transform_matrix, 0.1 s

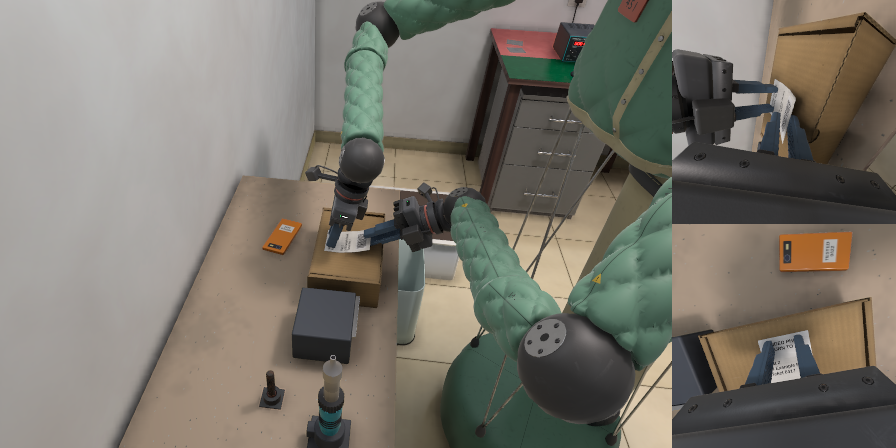R 646 -90 89, 23 -7 -97, -29 -96 0, 29. L 565 -65 99, 85 -25 -47, -45 14 -88, 12. Camera 816 724 814, -16 -75 -64, -98 18 3
right matrix: 0.928 -0.292 0.230 0.646 -0.284 -0.956 -0.069 -0.090 0.240 -0.001 -0.971 0.089; gripper: 0.029
left matrix: -0.285 -0.451 0.846 0.565 -0.959 0.136 -0.250 -0.065 -0.003 -0.882 -0.471 0.099; gripper: 0.012

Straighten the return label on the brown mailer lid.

right matrix: 0.929 -0.291 0.229 0.646 -0.283 -0.957 -0.067 -0.090 0.239 -0.002 -0.971 0.084
left matrix: -0.285 -0.451 0.846 0.552 -0.959 0.136 -0.250 -0.048 -0.003 -0.882 -0.471 0.110
